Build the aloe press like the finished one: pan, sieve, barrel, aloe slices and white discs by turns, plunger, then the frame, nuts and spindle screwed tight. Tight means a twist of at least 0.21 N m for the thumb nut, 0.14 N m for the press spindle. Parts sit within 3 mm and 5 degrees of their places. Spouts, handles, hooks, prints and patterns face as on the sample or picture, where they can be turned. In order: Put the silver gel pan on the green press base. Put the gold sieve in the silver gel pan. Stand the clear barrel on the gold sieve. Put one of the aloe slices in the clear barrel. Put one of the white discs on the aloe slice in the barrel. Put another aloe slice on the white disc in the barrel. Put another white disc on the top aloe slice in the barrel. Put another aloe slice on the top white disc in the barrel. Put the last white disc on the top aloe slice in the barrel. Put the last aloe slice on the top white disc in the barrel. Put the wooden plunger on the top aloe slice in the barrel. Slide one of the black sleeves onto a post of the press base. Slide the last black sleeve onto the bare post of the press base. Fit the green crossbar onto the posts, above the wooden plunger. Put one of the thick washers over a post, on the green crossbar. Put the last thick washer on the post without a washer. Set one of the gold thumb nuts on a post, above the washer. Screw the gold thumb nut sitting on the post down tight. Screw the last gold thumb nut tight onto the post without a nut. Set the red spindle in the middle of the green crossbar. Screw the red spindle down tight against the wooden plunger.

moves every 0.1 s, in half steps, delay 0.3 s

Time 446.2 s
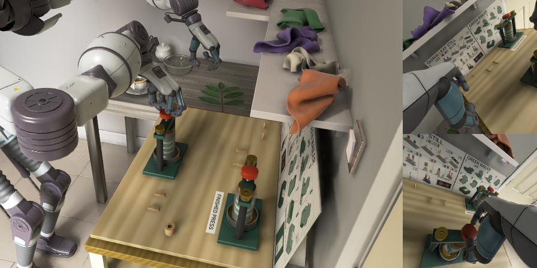C536 R483662492502600501578499437022t521529634i525587636m509556579e430612399 L514656566501600499416502555021t525471633i525413635m509445592e422598674

Rt506515495i501486495
Rt502505499i500495499
Rt500499500i501500500
Ri500501500
Rt500499500i500502500
Rt500498500
Rt500496500i499504500m500499502
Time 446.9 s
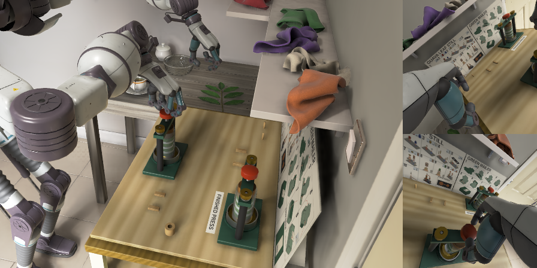C536 R483662492502600501578499438022t522528634i525587636m509556579e430612399 L514656566501600499416502555021t525471633i525413635m509445592e422598674

R500500500t501494504i499506503m500499507
Rt499492509i498506507m500498509
Rt497491513i497509513m500499509
Rt499492514i498509515m500500507
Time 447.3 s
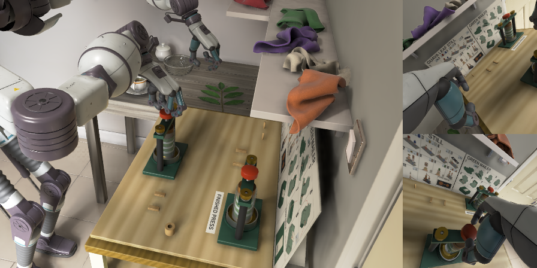C536 R483662493502600501578499437026t522526634i525589636m509555579e430612399 L514656567501600499416502555021t525471633i525413635m509445592e422598674

Rt501491509i499506509m500501504
Rt503494504i500506504m500501502
Rt502497501
Rt501498501m500500501
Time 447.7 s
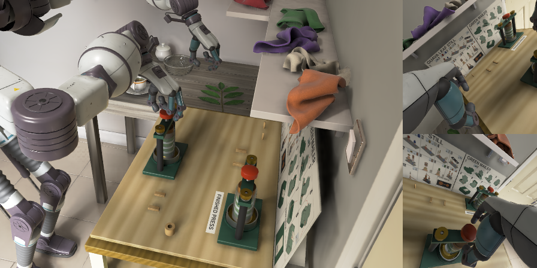C536 R483662493502600501578499437043t520515648i522602651m509553590e430612399 L514656567501600499416502555021t525471633i525413635m509445592e422598674

hold
Rt498499500
hold
R500498500
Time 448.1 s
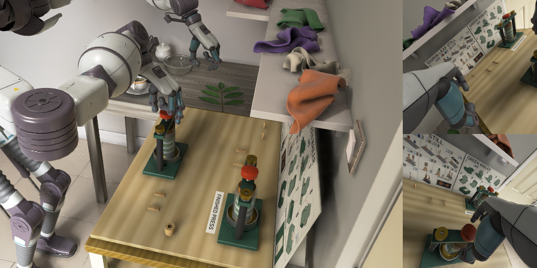C536 R483662493502600501578499437052t523509653i521608654m509554592e430612399 L514656567501600499416502555021t525471633i525413635m509445592e422598674

R500488500500504500500e505472503
R500476500e507444503
R498470492500498500500e496432491
R493472477500492500500e480428474
R487470450500488500500e456416448
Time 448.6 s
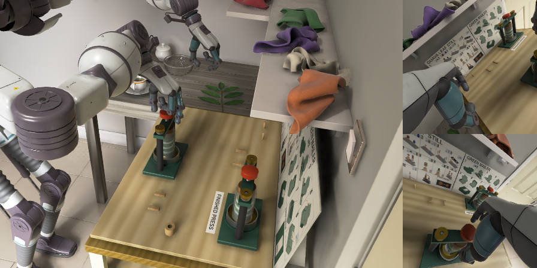C536 R483661492502600501577499436053t521508653i521608654m509554593e431610399 L514657566501600499416502555021t525471633i525413635m509445592e422598674

R479470427500482502500e432434425
R476468411500478502500e412464409
R473472406500476502500e398486404
R474470403500476500500e389498406
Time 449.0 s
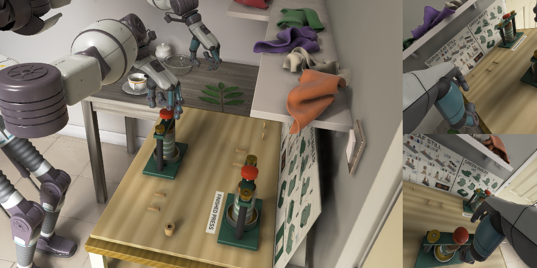C536 R482655487502600501580499440053t521508653i521608654m509554593e426593393 L514657567501600499416502555021t525471633i525413635m509445592e422598674

R475472405500476500500e384512413
R474474410500478500500
R476478419500480500500
R482486438500484500500
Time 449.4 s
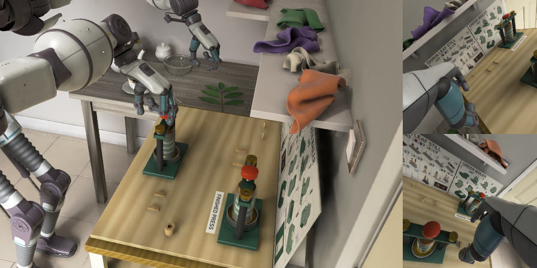C536 R476648467501600501589499455053t521508653i521608654m509554593e405588373 L514656566501600499416502555021t525471633i525413635m509445592e422598674

R489490459500490500500
R496496480
R501500496500498500500
hold
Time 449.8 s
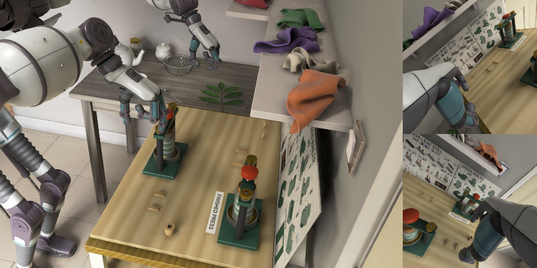C536 R471644450502600501595499469053t521508653i521608654m509554593e383591360 L514656566501600499416502555021t525471633i525413635m509445592e422598674

hold
hold
hold
hold
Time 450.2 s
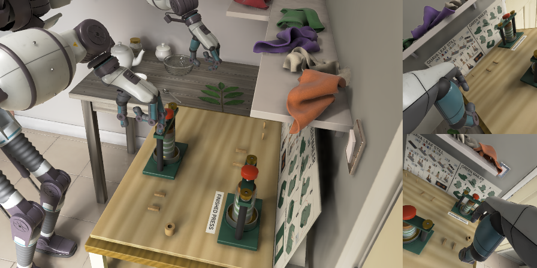C536 R470643448502600501596499472053t521508653i521608654m509554593e379591358 L514657567501600499416502555021t525471633i525413635m509445592e422598674

R500500500
hold
hold
hold
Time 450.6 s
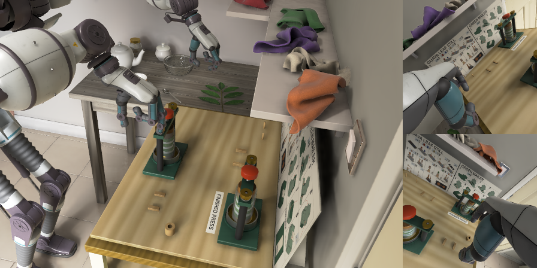C536 R470643448502600501596499471053t521508653i521608654m509554593e379591358 L514656566501600499416502555021t525471633i525413635m509445592e422598674

hold
hold
hold
hold
